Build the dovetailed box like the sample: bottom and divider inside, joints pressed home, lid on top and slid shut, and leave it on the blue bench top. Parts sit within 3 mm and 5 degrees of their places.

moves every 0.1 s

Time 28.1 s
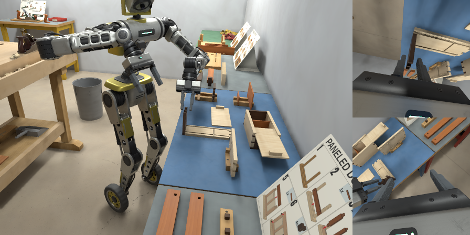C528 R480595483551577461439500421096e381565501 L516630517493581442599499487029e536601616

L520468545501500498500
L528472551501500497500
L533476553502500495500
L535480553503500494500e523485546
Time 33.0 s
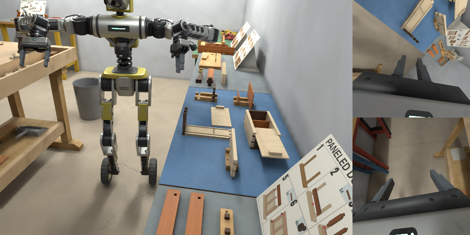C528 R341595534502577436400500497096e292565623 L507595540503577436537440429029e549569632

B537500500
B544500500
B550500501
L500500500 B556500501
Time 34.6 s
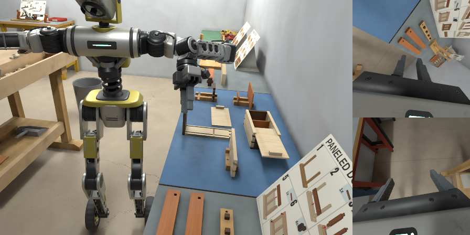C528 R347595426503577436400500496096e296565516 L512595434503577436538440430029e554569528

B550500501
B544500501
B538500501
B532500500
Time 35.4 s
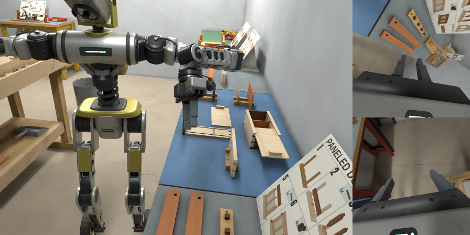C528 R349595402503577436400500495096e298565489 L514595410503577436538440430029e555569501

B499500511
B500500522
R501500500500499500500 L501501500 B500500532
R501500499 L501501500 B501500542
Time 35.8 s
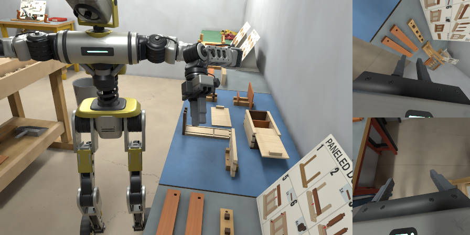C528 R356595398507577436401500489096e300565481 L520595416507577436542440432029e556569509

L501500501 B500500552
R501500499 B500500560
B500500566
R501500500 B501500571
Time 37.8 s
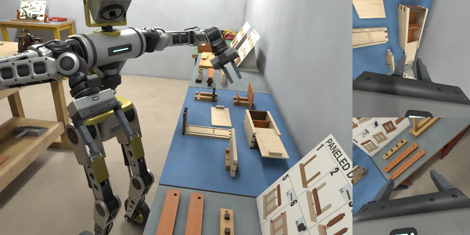C528 R466595385551577461439500421096e367565403 L567595516551577461578440483029e525569607

hold
L500500500
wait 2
L497509513505498502510
L494520528510495504500
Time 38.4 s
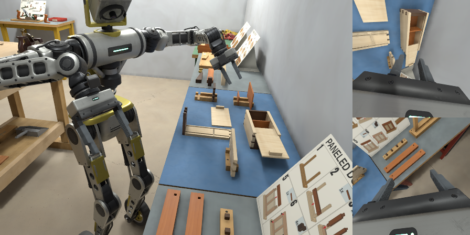C528 R466595385551577461439500421096e367565403 L567597518550578464579441483039e524569607

L491530542515492506500
L488535551520491508500
L488536557523490509500
L488535559524490509500
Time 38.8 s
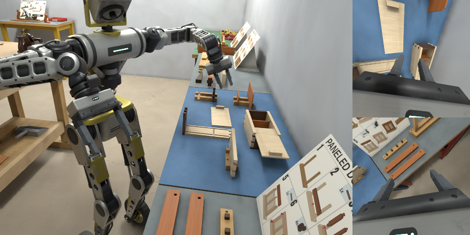C528 R466595385551577461439500421096e367565403 L561613542543590498588458479039e519565612

L489533561525490510500
L490530563526490510500
L491527564528491510500
L492524564529491511500
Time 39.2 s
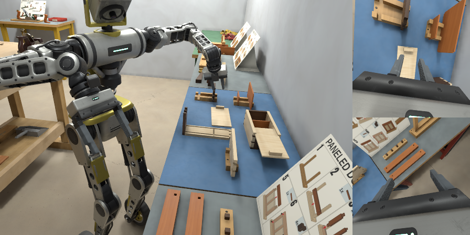C528 R466595385551577461439500421096e367565403 L557625570527588539596480479039e517564614

L496523563528491511500
L499523561526493510500
L502527553519495507500
L504531542512497504500
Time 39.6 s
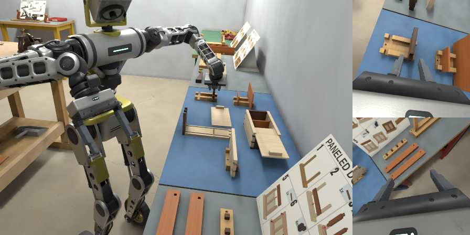C528 R466595385551577461439500420096e367565403 L557636594511573568599499486039e518566614

L505531532506499502500
L504527526
L503522522
L503518518
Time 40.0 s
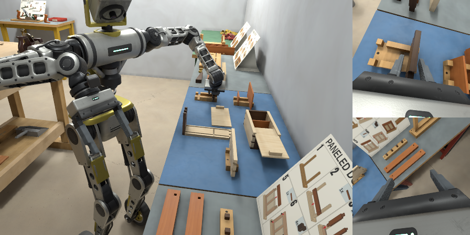C528 R466595385551577461439500421096e367565403 L558647605509571570599501486039e518567614

L502511510
hold
hold
hold
L500500500500500500462
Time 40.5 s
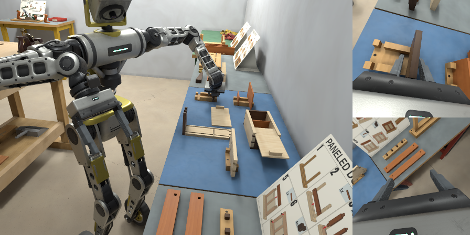C528 R466595385551577461439500421096e367565403 L559649607510571570599500486039e518567614

hold
hold
hold
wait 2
L500486500
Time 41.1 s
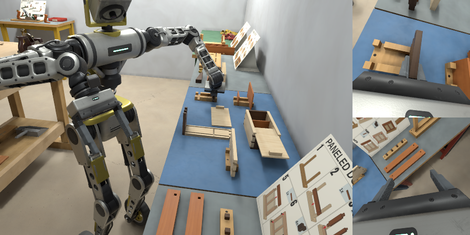C528 R466595385551577461439500421096e367565403 L559649607510571570599500486012e518567614

L500472497499500500500
L502466487495500500500
L504470474490500501500
L506479455482499503500
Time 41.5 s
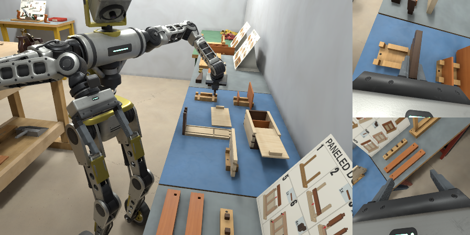C528 R466595385551577461439500421096e367565403 L560637601510576564599500486012e515561616

L507489440476499504500
L508497432472500504500
L507500429471500504500
L506501428470500504500
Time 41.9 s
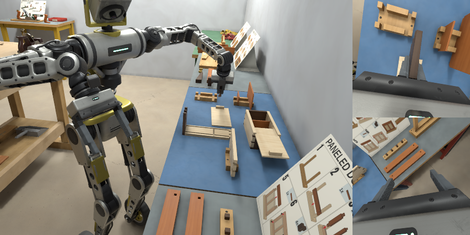C528 R466595385551577461439500421096e367565403 L563634573504595531599500486012e519566613

L506501428470500503500
L505500428470500503500
L504499427470500504500
L504498427469500504500e511513486
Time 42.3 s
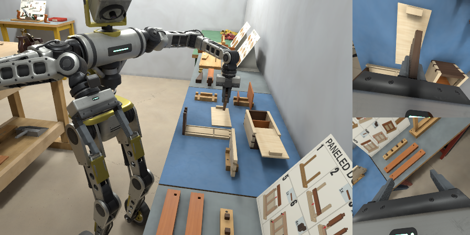C528 R466595385551577461439500421096e367565403 L565634542498599487599500486012e524573608

L504496428469500504500e510513486
L503495429469499504500
L501496431470499504500
L500500443474499503500
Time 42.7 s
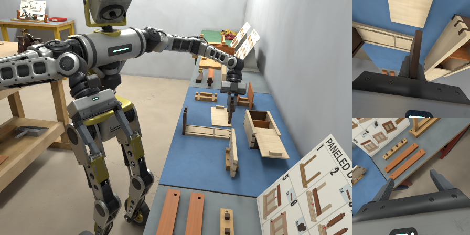C528 R466595385551577461439500421096e367565403 L566632511492583445599500487012e528580600

L500506458480500502500
L500515477489500501500
L500520491
L500515499
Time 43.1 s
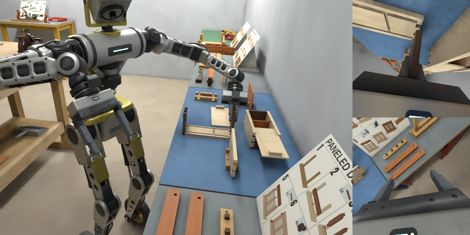C528 R466595385551577461439500421096e367565403 L566636499491571430599500487012e529588596

L500506501500500500500
L500501501
hold
hold
L499502500
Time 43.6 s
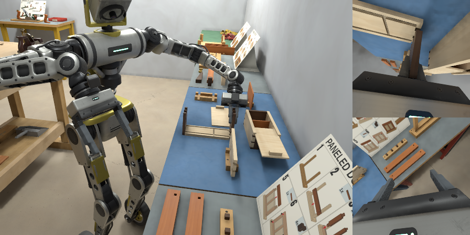C528 R466595385551577461439500421096e367565403 L566638500491571430599500487012e529588595

L499504500
L499505500
L500505500
L500503499
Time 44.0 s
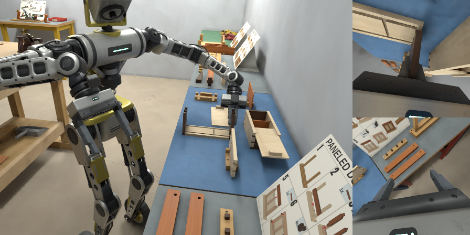C528 R466595385551577461439500421096e367565403 L566640499491571430599500487012e528589595

L500501499
L500501498
hold
L500503499
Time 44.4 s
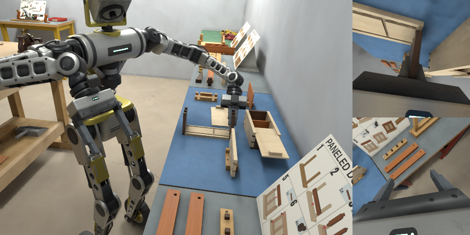C528 R466595385551577461439500421096e367565403 L566640499491571430599500487012e529589595

L500504500
hold
hold
L500503500
L500505501
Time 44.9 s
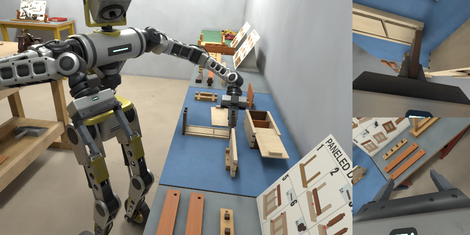C528 R466595385551577461439500421096e367565403 L566641499491571430599500487012e529589595

L500508501
L500509500
L500509500
L500510500
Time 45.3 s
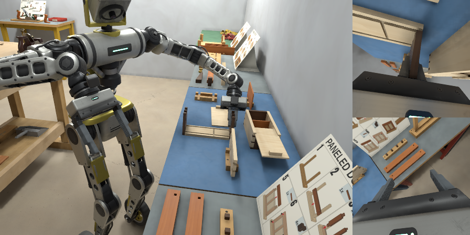C528 R465595385551577461439500421096e367565403 L566642499491570429599500487012e528590595

L500511501
L500512501
hold
L500512500
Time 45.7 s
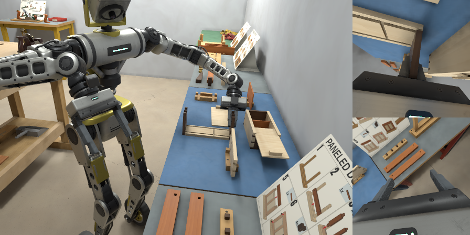C528 R465595385551577461439500421096e367565403 L566642499491570429599500487012e528590595

L500513500
hold
L500511500
hold
hold
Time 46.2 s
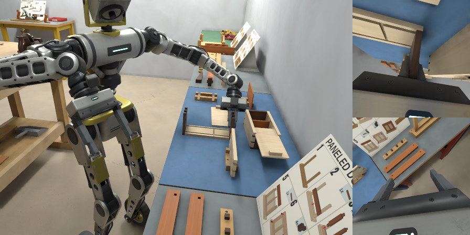C528 R465595385551577461439500421096e367565403 L566643499491570430599500487012e528591594

L501502500500500500517
L500502500
L500501500500500500500
hold
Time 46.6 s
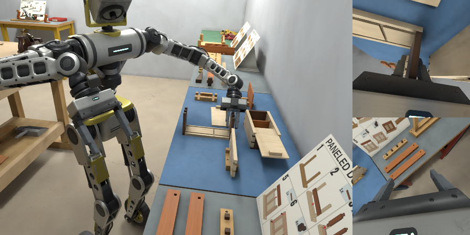C528 R466595385551577461439500421096e367565403 L566643499491571430599500487029e528591594

hold
hold
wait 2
L501491510500500500503
L503480520
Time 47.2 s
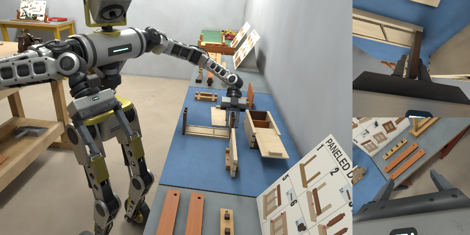C528 R466595385551577461439500421096e367565403 L566642501491571430599500487032e528590596

L503473526
L505470528502501500500
L509466534509502497500
L515464540515502494500
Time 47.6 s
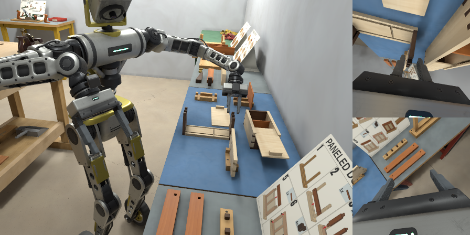C528 R466595385551577461439500421096e367565403 L568629513491575434599499486032e526580603

L524473549522502492500
L533485557528502491500
L538495561531502491500
L539502562532501492500
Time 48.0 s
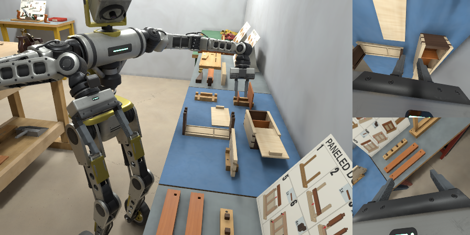C528 R466595385551577461439500421096e367565403 L581621537501594466598492481032e527575603

L539506563533499493500
L539507564534498494500
L537507565535497496500
L535508565535497497500e513501477
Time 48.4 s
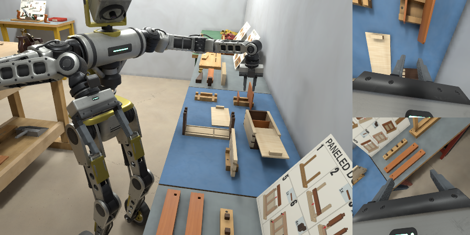C528 R466595385551577461439500421096e367565403 L597623565509599515598494480032e532577595

L531513564534495498500
L526517561531495498500
L517524548522496499500
L509529535512498499500
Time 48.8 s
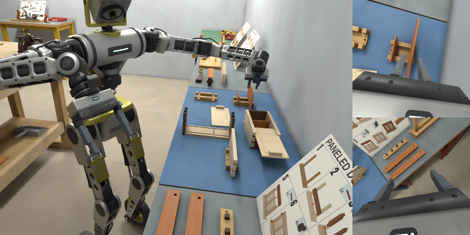C528 R466595385551577461439500421096e367565403 L607628587508585552599499485032e537579586

L505529524506500499500
L503524518
L502514509
L501505503
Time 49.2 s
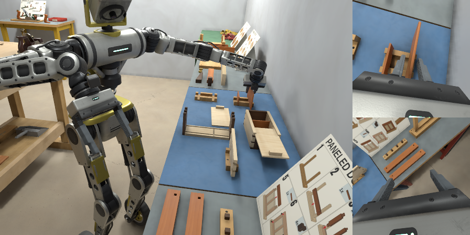C528 R466595385551577461439500421096e367565403 L609639598508581558599500486032e536582584

hold
hold
L500500500500500500468
hold
hold
